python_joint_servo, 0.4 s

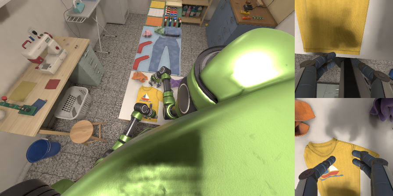R joints 33 5 86 39 -84 98, 474 -396 920, 0 0 -100, -69 -73 0, 40, tips 0 -29 146, 12 28 147, -12 28 146. L joints -60 2 90 39 -81 103, 231 -169 919, 0 0 -100, -69 -72 0, 41, tips 0 30 145, 12 -28 147, -12 -29 146. Torso joints 806. Base. Head -34 66. Camera 82 -36 1788, 33 -23 -91, -57 -82 0
right.servo_j([0.580, 0.084, 1.501, 0.689, -1.468, 1.719])
right.gripper.move(0.040)
right.move_thumb(0.000, -0.029, 0.146)
right.move_index(0.012, 0.028, 0.147)
right.move_middle(-0.012, 0.028, 0.146)
left.servo_j([-1.040, 0.027, 1.563, 0.675, -1.407, 1.797])
left.gripper.move(0.041)
left.move_thumb(0.000, 0.030, 0.145)
left.move_index(0.012, -0.028, 0.147)
left.move_middle(-0.012, -0.029, 0.146)
torso.move(0.806)
base.move(0.000, 0.000, 0.000)
head.move(-0.602, 1.152)

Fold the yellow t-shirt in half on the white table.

right.servo_j([0.588, 0.103, 1.357, 0.703, -1.377, 1.621])
right.move_thumb(0.000, -0.030, 0.145)
right.move_index(0.012, 0.028, 0.146)
left.servo_j([-1.052, 0.058, 1.407, 0.689, -1.301, 1.728])
left.gripper.move(0.040)
left.move_middle(-0.012, -0.029, 0.147)
